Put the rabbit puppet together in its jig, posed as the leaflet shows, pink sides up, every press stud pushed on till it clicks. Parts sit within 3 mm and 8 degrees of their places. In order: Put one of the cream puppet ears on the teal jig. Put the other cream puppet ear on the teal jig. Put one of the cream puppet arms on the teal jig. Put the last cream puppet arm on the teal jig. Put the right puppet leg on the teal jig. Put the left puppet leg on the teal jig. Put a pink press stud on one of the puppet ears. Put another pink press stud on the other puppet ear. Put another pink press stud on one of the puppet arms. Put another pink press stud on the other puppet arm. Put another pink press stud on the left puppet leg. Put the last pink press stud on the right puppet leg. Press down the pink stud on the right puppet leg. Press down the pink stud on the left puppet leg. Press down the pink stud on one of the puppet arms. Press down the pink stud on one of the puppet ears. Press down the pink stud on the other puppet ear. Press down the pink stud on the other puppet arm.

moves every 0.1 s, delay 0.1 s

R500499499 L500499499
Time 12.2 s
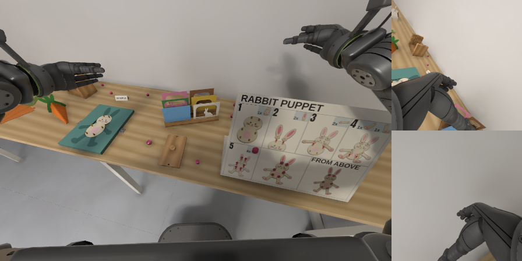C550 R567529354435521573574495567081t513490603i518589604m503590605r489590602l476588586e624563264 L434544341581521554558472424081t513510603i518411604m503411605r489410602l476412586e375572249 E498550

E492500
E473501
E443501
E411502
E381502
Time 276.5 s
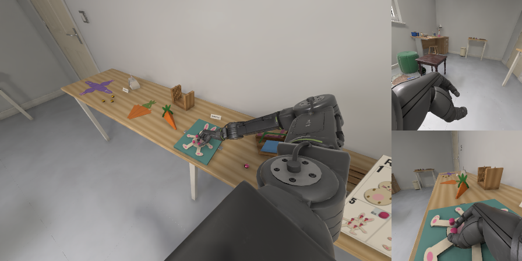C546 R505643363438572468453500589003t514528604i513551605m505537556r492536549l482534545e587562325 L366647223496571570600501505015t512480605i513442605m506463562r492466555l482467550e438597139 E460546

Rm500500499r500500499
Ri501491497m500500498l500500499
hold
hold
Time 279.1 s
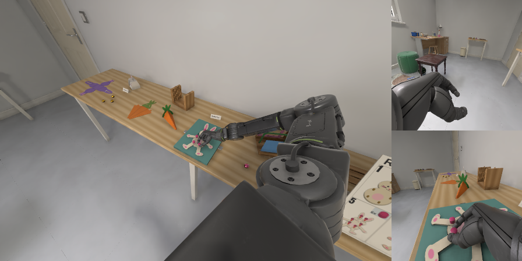C546 R506643363439572468453499589003t514528604i513551605m505537556r492535549l482534545e588562325 L366647224496571570600501505015t512480605i513442605m506463562r492466555l482467550e438597139 E460546

Rt500507498l500500499
hold
hold
Rt500506499i500493498m500500499
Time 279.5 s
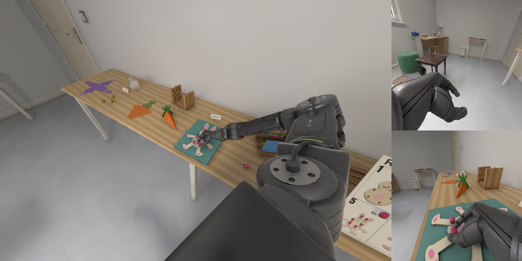C546 R506643362439572468454500589003t514529605i513551606m505537555r492535548l482534544e588562324 L366647223496571570600501505015t512480605i513442605m506463562r492466555l482467550e438597139 E460546

Rt500505499i500494498m501500500
R500499500i501494498m500500501r500500501l501500501
R500496500t500506498
R501493499
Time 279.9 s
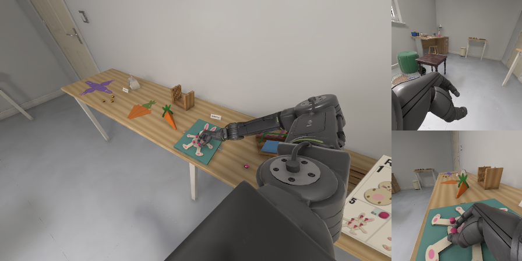C546 R506643362438572468453500589004t514528605i513551605m506537555r492535548l482534544e588562324 L366647223496571570600501505015t512480605i513442605m506463562r492466555l482467550e438597139 E460546

hold
R501496499
hold
R500499500
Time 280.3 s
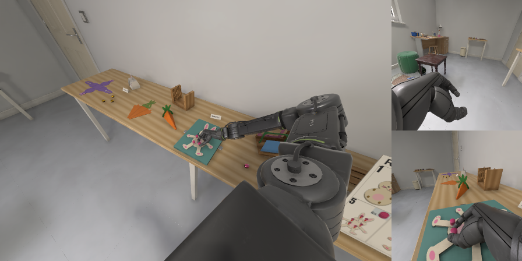C546 R506641362438572468454500589004t514528605i513551605m505537556r492535549l482534545e588561324 L366647223496571570600501505015t512480605i513442605m506463562r492466555l482467550e438597139 E460546

hold
hold
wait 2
R499500500
R498501500
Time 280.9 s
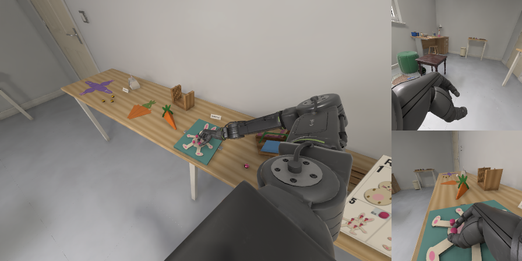C546 R506641362438572468453500589004t514528605i513551605m505537556r492535549l482534545e588561324 L366647223496571570600501505015t512480605i513442605m506463562r492466555l482467550e438597139 E460546

R498503500
R499504500
R500505499
R500505499
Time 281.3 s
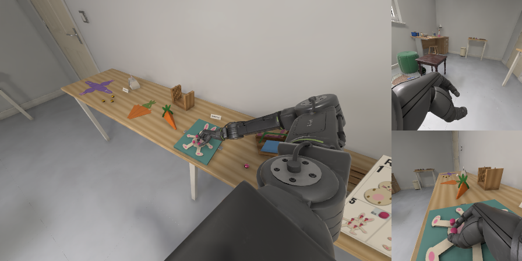C546 R505642363439572468453500588004t514528605i513551605m505537556r492535549l482534545e588562324 L366647223496571570600501505015t512480605i513442605m506463562r492466555l482467550e438597139 E460546

R500504499t501507498
R500499499t501508498i501492498
Rm500500499r500500499
Rl500500499
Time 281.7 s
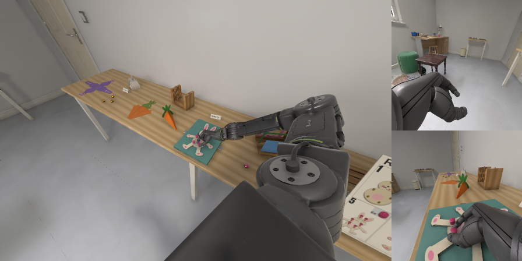C546 R505643363439572468454499589003t514528605i513551605m505537556r492535549l482534545e587562325 L366647223496571570600501505015t512480605i513442605m506463562r492466555l482467550e438597139 E460546

Ri501491497r500501499
Rm500500499
hold
Rt500507498i501494498
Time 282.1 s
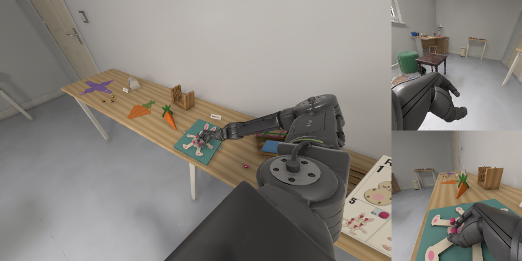C546 R505643363439572468453500589003t514528605i513551605m505537554r492536548l482534544e588562325 L366647223496571570600501505015t512480605i513442605m506463562r492466555l482467550e438597139 E460546

Rt500506498i501495498m500500501
Rt500507498r500499501l500500501
R500498500t500508498i501492498
R500494500t500509497i501491497m500500499r499500500
